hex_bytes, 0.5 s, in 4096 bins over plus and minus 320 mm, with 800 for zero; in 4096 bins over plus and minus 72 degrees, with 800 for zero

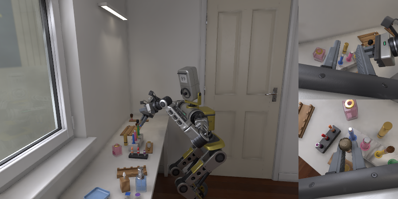R -75 482 1407, -53 75 -39, -59 0 81, 14. L -51 343 1290, -68 36 64, 68 0 73, 32. Base. Camera 678, -1 21 98, 100 3 0

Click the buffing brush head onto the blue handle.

7EE7D888B800800800FFE800800800800800800B4D800800800
